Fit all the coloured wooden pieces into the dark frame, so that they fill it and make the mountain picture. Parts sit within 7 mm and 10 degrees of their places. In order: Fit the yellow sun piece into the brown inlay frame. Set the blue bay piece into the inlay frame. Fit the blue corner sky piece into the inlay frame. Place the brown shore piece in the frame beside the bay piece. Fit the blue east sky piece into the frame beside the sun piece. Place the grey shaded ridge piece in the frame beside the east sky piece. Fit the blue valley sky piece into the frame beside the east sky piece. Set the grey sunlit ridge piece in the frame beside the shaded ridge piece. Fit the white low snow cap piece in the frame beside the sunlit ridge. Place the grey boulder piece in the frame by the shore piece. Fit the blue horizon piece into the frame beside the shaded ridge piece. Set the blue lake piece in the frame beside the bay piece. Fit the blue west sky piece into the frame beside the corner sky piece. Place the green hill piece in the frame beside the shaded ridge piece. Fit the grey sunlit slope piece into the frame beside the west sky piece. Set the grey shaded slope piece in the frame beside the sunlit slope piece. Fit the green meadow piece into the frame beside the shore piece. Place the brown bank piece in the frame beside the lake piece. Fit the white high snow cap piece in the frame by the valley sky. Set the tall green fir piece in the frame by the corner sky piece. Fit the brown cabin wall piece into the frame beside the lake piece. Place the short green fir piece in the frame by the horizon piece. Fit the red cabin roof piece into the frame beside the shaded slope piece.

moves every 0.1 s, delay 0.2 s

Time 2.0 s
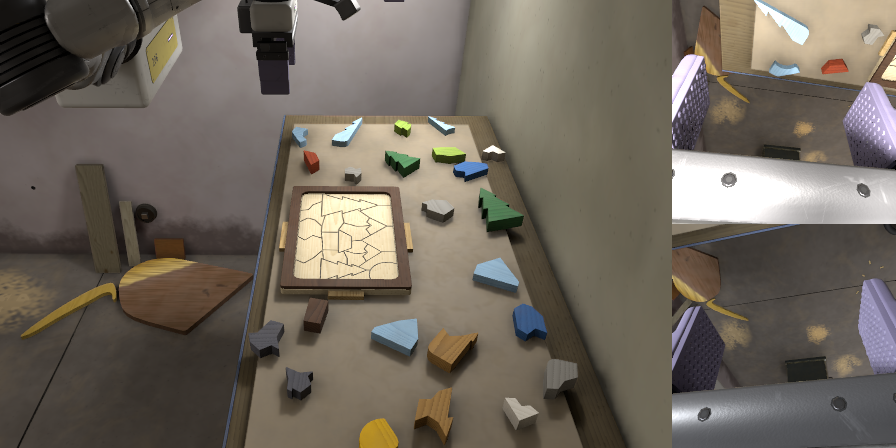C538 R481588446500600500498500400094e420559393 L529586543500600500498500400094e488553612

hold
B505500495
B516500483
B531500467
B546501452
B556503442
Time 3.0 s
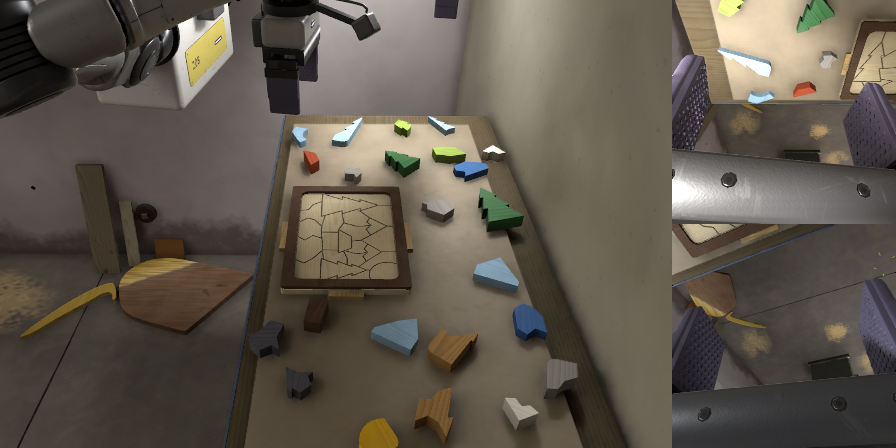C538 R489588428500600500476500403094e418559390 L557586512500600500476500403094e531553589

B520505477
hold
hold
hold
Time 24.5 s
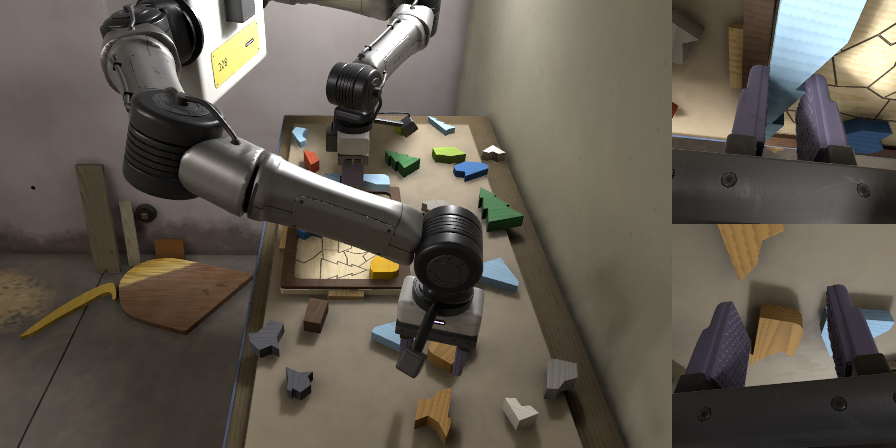C538 R532650367500600501404500528054e455584391 L509651473500600501498501400022e542595548

L500507501
L500503500
hold
hold
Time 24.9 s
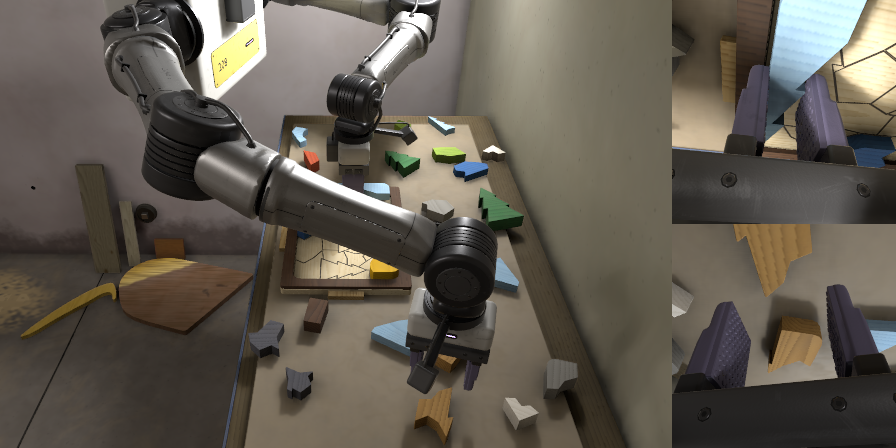C538 R534651364500600500404500528054e460586393 L509655473500600500498500400022e541598547

hold
R499501497 L501501501
R498503493 L502502502500501500500
R496505486 L502503501
R494507479 L501504500
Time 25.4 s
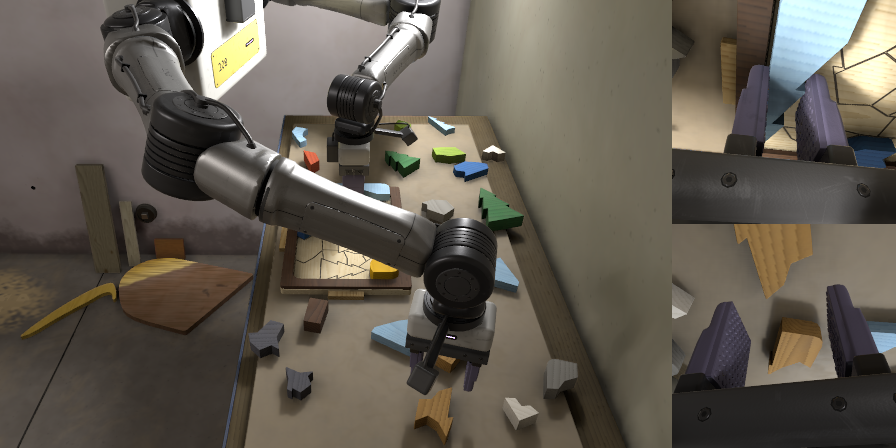C538 R534651364500600500404500528054e460586393 L509655473500600500498500400022e541598547

R492507475 L500505500e500499500
R492507476 L500505500
R495505483 L501504501
R497505490 L501503503
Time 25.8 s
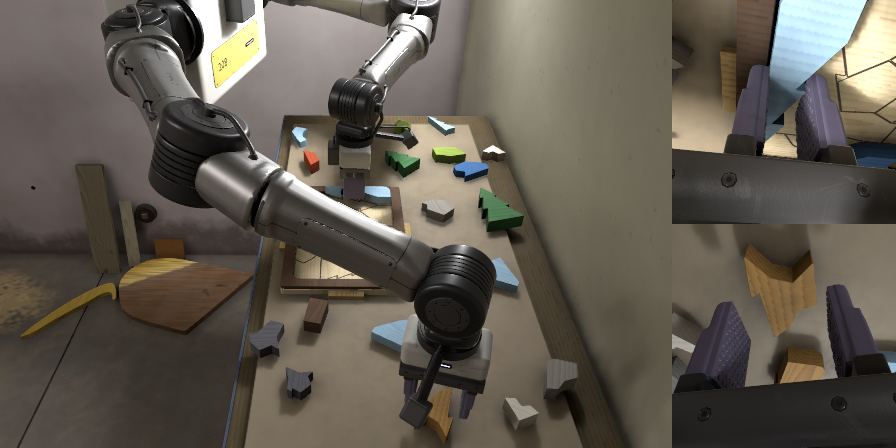C538 R531654355500600500404500529054e461589394 L510657474500600500497500400022e542599548

R499507496
R500510499
R500509501
R500506500
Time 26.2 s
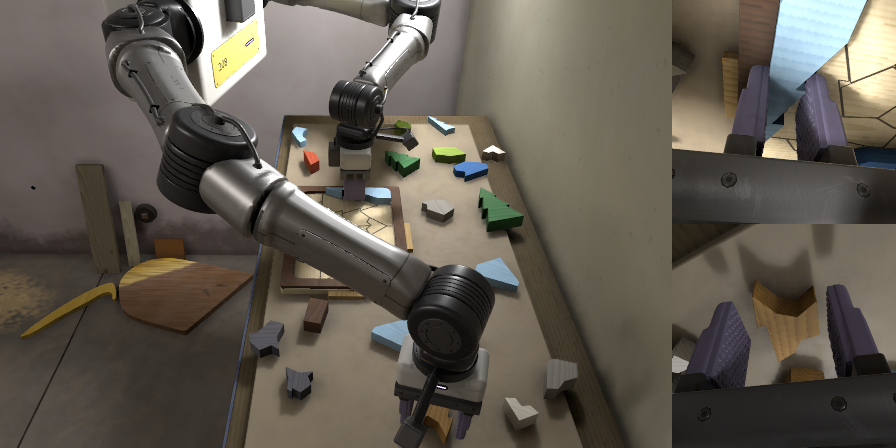C538 R530657351500600500404500528054e463591395 L510658474500600500498500400022e542599548

hold
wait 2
R500500501500500500483 L500500501501500500510
L500500501500500500505
L500500501500500500500
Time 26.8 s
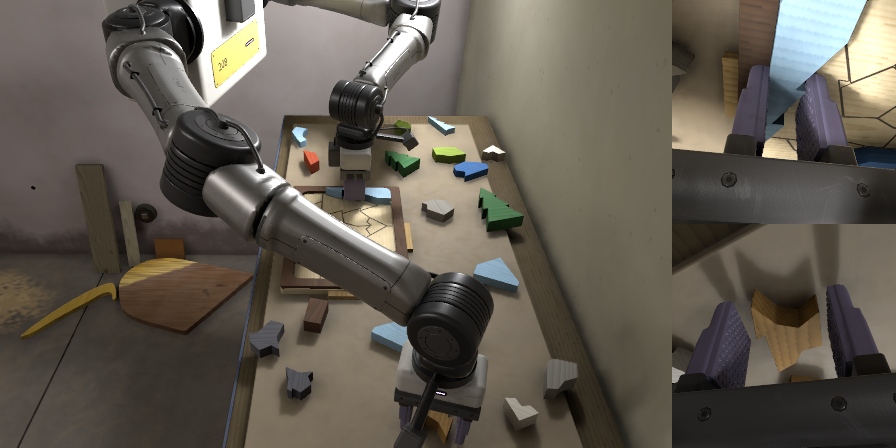C538 R530659351500600500404500528054e464593395 L510658474500600500498500400022e542599548

hold
hold
hold
hold
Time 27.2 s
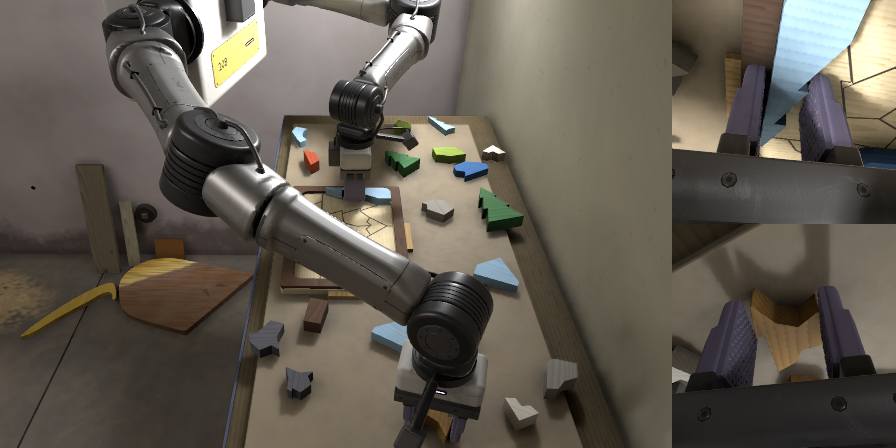C538 R530659351500600500404500528044e464592395 L510658474500600500498500400027e542599548

hold
R500496500 L500495500
R500491500 L500488500
R500484499 L501479500
R500478500 L501473500
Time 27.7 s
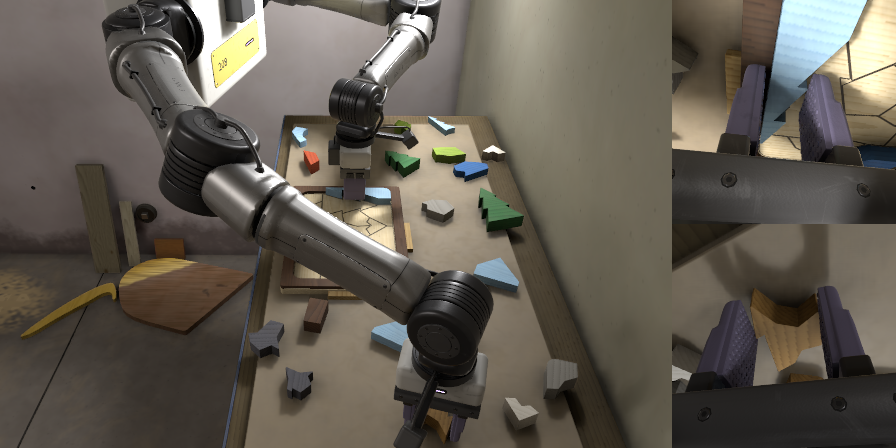C538 R530658351500600500404500528044e464592395 L510657474500600500498500400027e542599548

R498475505 L504472503500501500500
R496476512e486481493 L509476508500503500500
R490482526500498501500 L521483517500506500500
R484487541500497501500 L533489527500509500500e514489533
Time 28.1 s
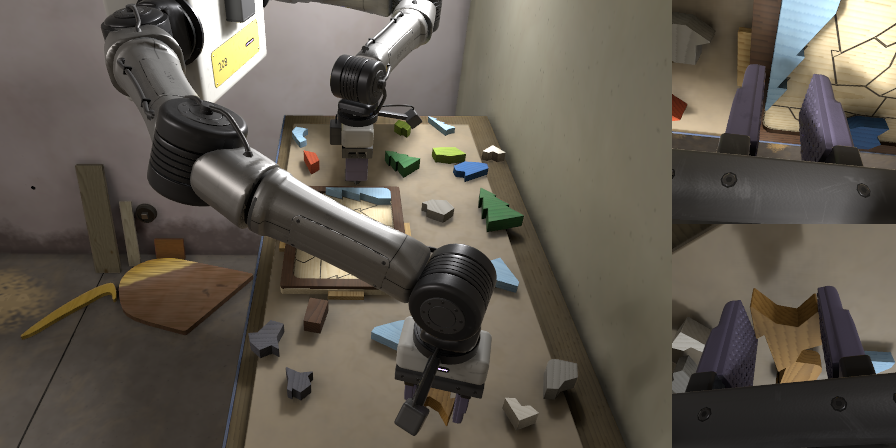C538 R530649353501600499404501528044e461588394 L511646475500600500497500400027e543593549

R479492554501496500500 L543495536500512500500
R477496562501496500500 L548500541500514500500
R476499565501495500500 L550504543500515500500
R476500566501495500500 L550505543501515500500
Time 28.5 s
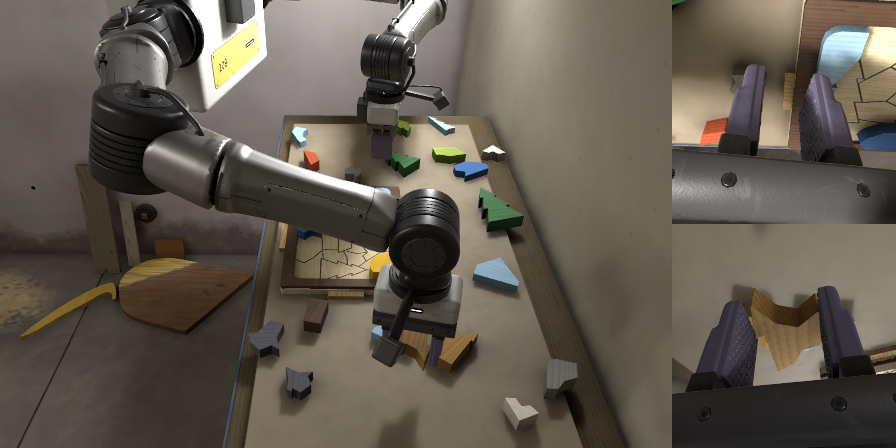C538 R522644374500600499403501523044e443580388 L528642489500600500480500402027e550589568

R475500565501495500500e479497497 L551506543501515500500
R475500565501496501500 L550505542500514500500
R476500565501496501500 L546505539500513500500e501498538
R476500565501495500500 L539504532500511500500
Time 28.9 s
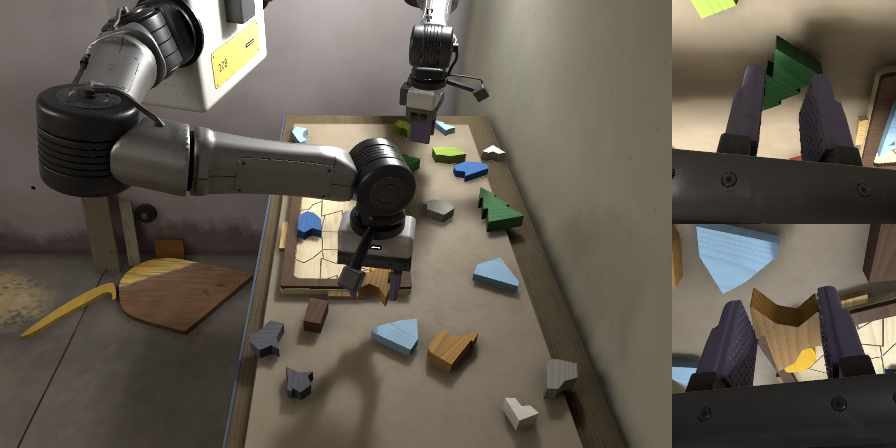C538 R513643397501600499401501517044e435580386 L547644505500600500461500408027e552591584

R475500564500495500500 L527502522500508500500
R475500564500495500500e509496501 L515501512500505500500
R476502565501495501500e518494502 L506501505
R477503564501496501500e526494504
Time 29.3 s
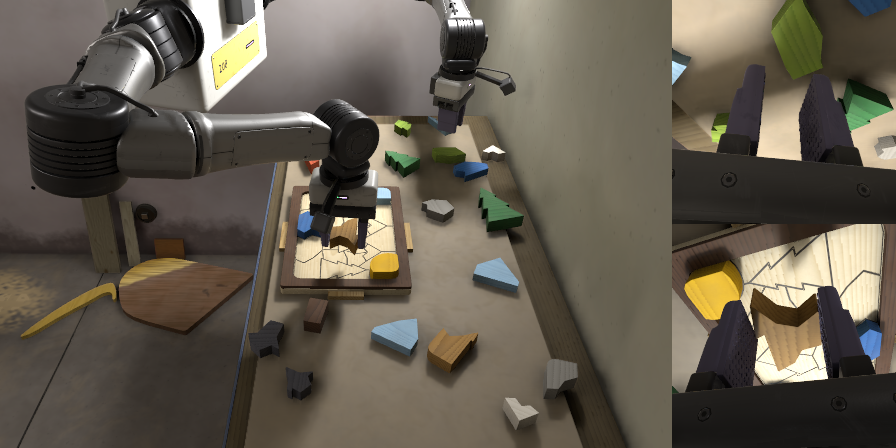C538 R503643424501600499401501511044e432580386 L561646517499600500449500414027e552590597

R478504558501496500500e531496507
R481505550501496500500e532497508
R487508535
R493511520
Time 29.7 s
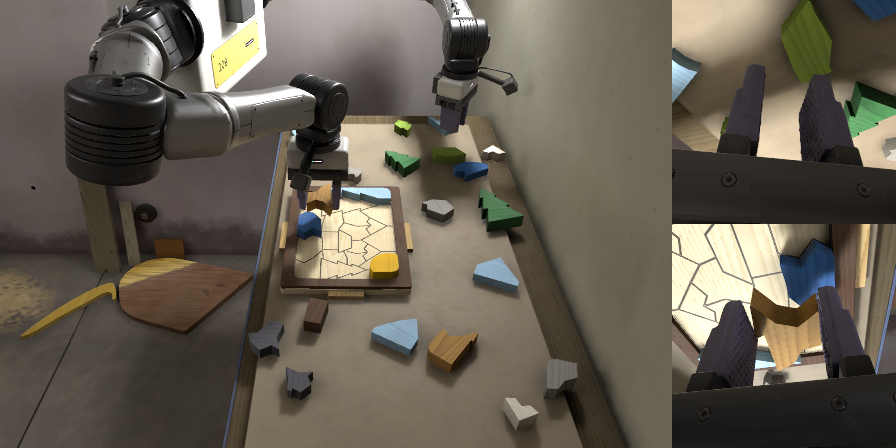C538 R493644449501600499400501504044e442577388 L562646518500600500448500415027e552590598

R497511508
R499512503500499500500
R500509500
R501505500
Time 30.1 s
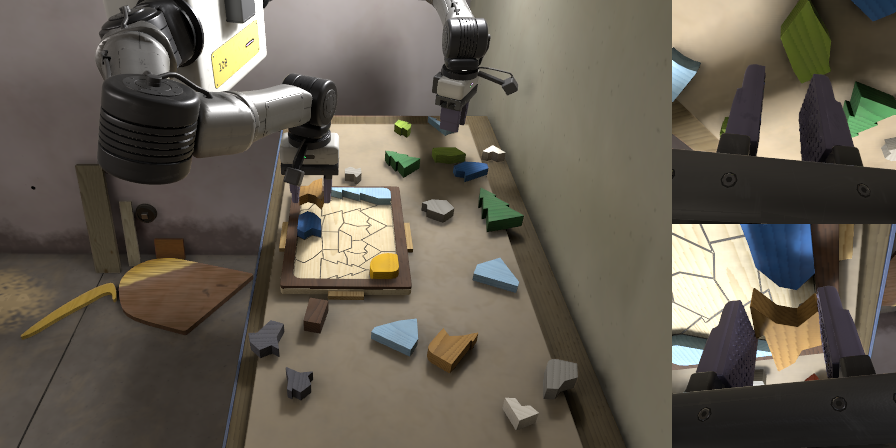C538 R491649457501600500400501503044e450578390 L562646518500600500448500415027e552590598

R501502500
hold
R500500500
hold
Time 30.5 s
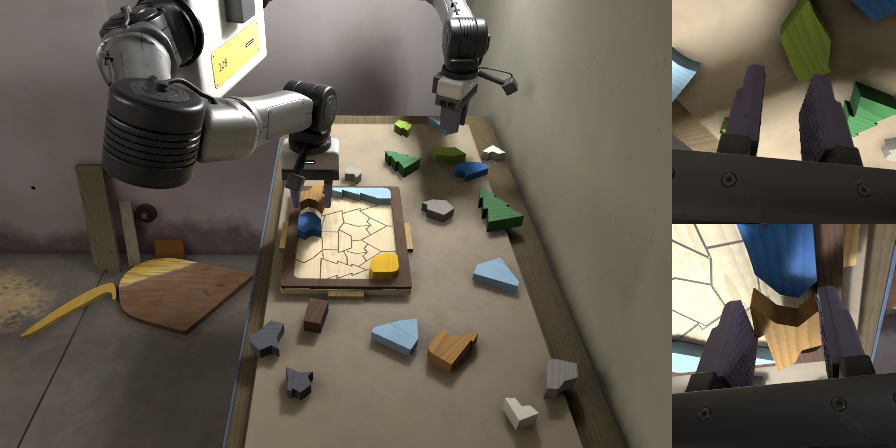C538 R491651457501600500400501502044e451580390 L562646518500600500448500415027e552590598

hold
R500500500
R500502500
R500506500
R500509500
R500510500
R500510500
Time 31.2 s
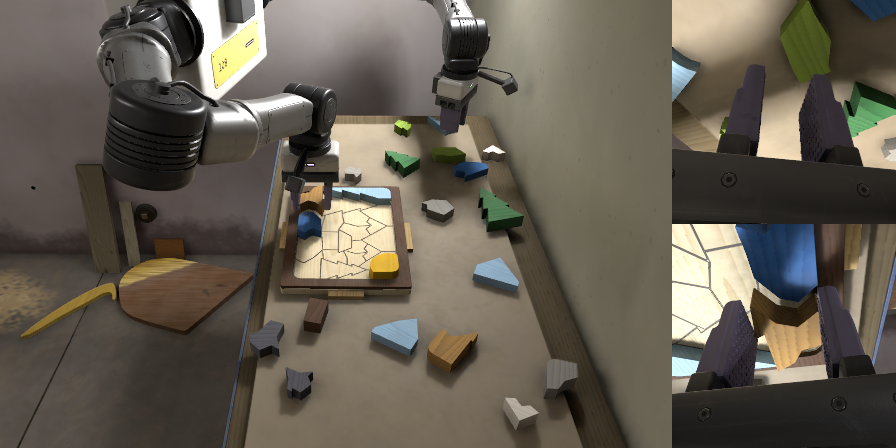C538 R491652457501600500400501502044e451580390 L562646518500600500448500415027e552590598

R499507498
R498504497500500500510
R498501497500500500505
hold
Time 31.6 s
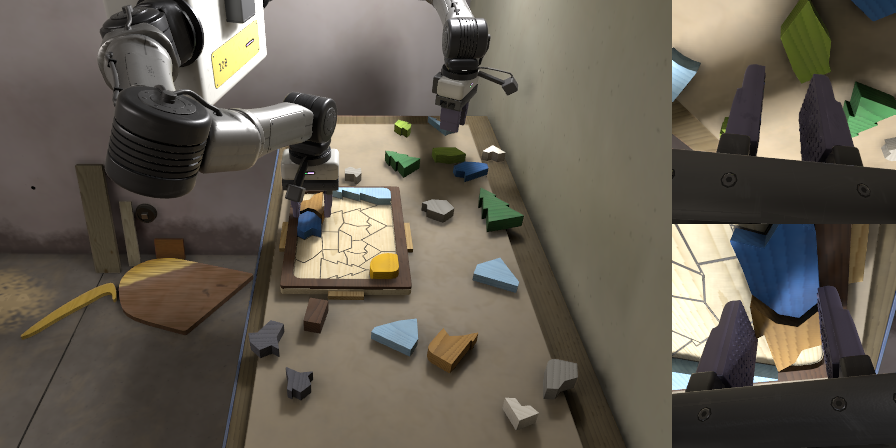C538 R491656457501600500400501502044e452583390 L562646518500600500448500415027e552590598

hold
hold
hold
hold
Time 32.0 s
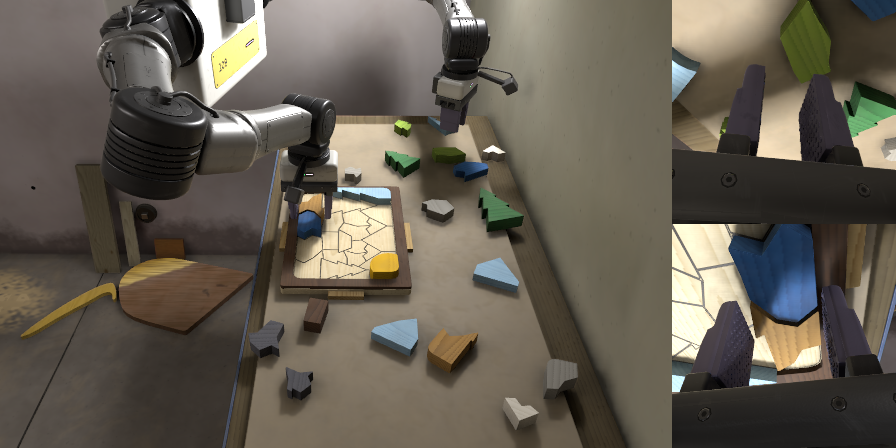C538 R490656456501600500400501502049e451583390 L562646518500600500448500415027e552590598

hold
R500497500
R500494500
R500489500
R501486501500500500533e499489500
R502485505500502500500
R504487512500506500500
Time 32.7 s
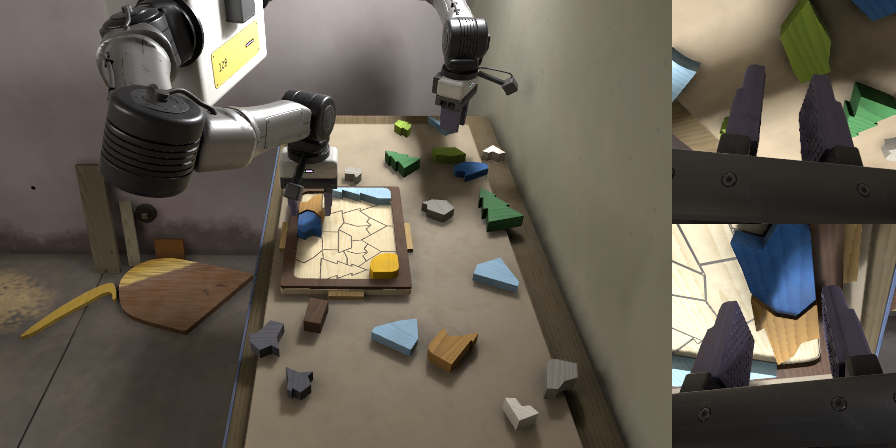C538 R490654456501600500400501502049e450582390 L562646518500600500448500415027e552590598

R508491527500513500500
R513494542500520500500
R515497556500526500500e567495535
R513499562500530500500e570497544
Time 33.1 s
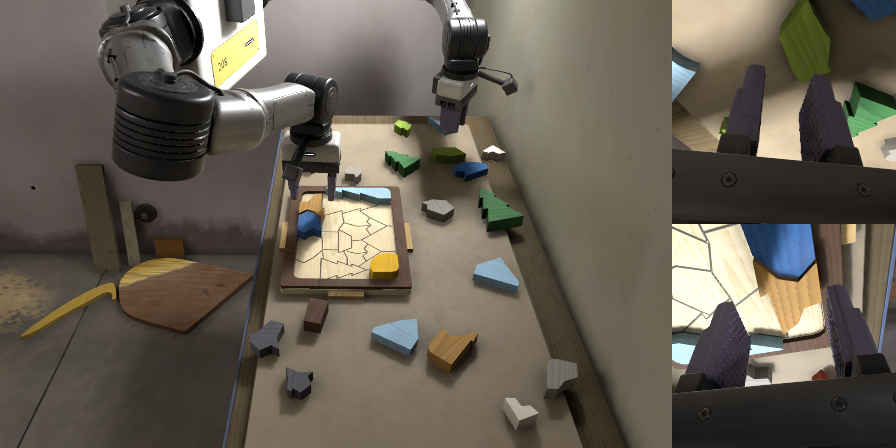C538 R492648461501600500401501512058e456578392 L562646517500600500448500415027e552590598

R508501565501532500500e566502550
R503503565501532500500e560507554
R497504565501532500500e554511558
R491505565501532500500e548513562
